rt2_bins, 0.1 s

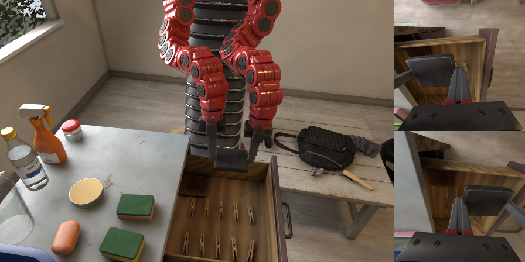R 579 82 860, 25 7 -97, -8 100 5, 0. L 569 208 859, 13 -4 -99, -7 100 -5, 0. Camera 1212 160 1524, -74 -15 -66, -20 98 0

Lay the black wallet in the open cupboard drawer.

0 128 129 124 128 128 127 255 128 129 124 128 128 128 255
